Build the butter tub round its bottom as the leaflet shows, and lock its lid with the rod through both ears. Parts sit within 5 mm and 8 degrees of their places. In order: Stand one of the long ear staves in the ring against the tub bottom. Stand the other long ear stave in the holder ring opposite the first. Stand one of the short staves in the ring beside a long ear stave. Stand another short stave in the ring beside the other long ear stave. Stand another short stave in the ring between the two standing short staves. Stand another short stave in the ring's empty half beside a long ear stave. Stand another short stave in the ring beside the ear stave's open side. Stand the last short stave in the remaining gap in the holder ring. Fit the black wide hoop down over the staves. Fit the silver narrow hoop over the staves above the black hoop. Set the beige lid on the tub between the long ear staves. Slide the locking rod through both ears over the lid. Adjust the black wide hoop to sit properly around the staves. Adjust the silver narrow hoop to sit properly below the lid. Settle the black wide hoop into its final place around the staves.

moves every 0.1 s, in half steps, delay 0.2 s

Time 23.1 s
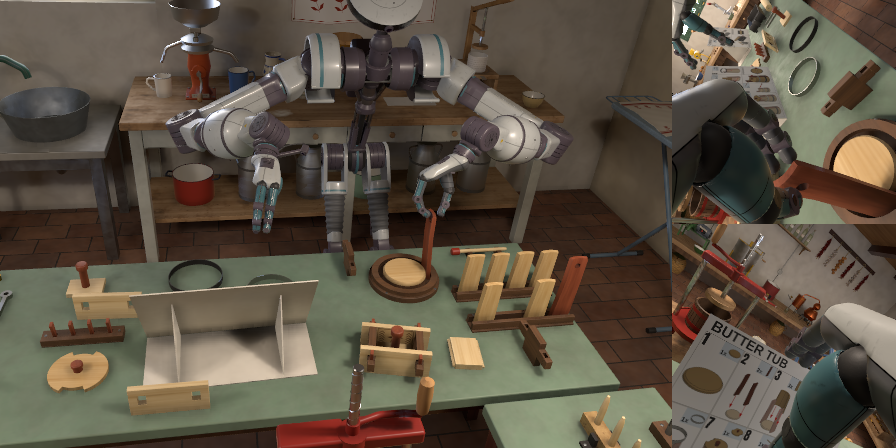C532 R469696567495591460502460409119t521486652i530630654m506630655e395695692 L583712620502593463598506519026t522465653i533419655m509419654e691697709

L587466456510458504500i500499500m500499500
L596478450511450504500e520470516
L596484448511450504500t500501500
L599488446510450504500i500499500m500499500
L596492448509450506500t500502500i500499500m500499500
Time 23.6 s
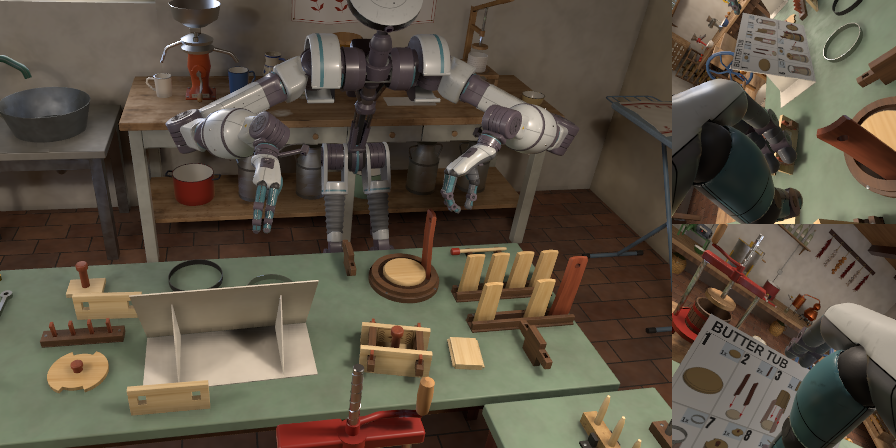C532 R469697567495591460502460409119t521486652i530630654m506630655e395695692 L605703609510596474585505552028t521466653i533418655m509418654e695688712

L598496448509450508500
L598500448507450507500i500499500m500499500
L600502448507450507500
L600504448507450507500t500501500i500499500m500499500e504490503
L600508448505450509500i500499500m500499500e502490500
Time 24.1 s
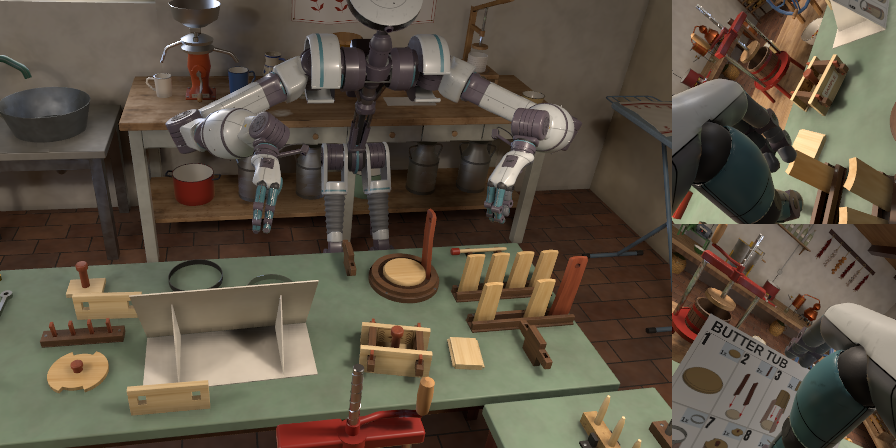C532 R469696567495591460502460409119t521486652i530630654m506630655e395695692 L630702596512598487555504584031t521468653i533417655m509416655e697686714

L600510448503448509500i500498500m500498500
L600516450503448509500t500501500m500499500
L600516450502450511500t500502500m500499500
L600520452500450510500
L599524454500452510500i500499500m500499500
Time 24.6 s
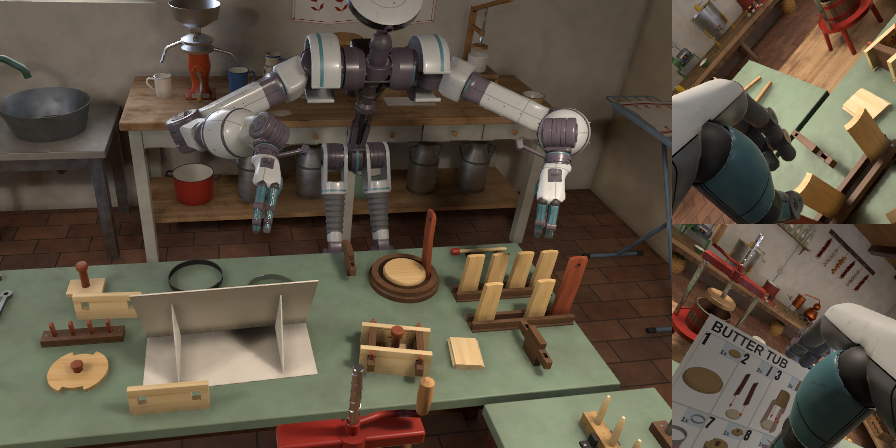C532 R469697567495591460502460409119t521486652i530630654m506630655e395695692 L655704584506600496513503599034t521469653i533415655m509415655e697685713

L588526463499460506500e495500491
L570522470499472504500
L540514481498484502500
L516508493
hold
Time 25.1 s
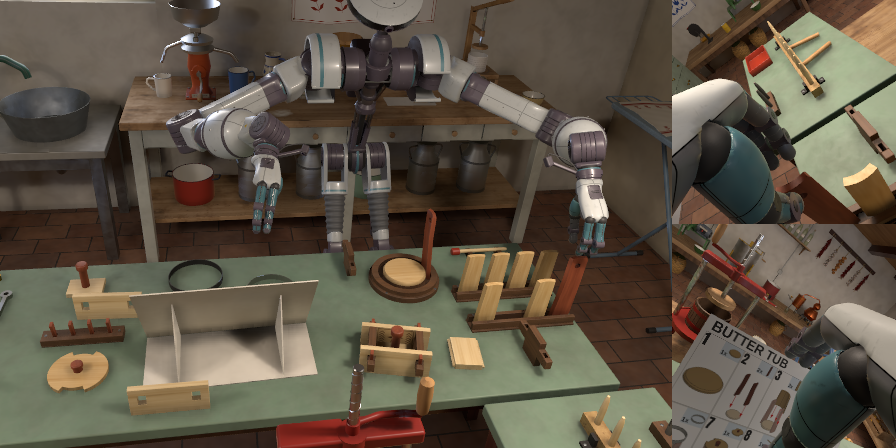C532 R469697567494591460502460409119t521486652i530630654m506630655e395695692 L674709575500600498483502599036t521470653i533414655m509414655e695685710

hold
hold
hold
L500516498t500500501i500502500m500502500
L500530498t500497501i500504500m500504500
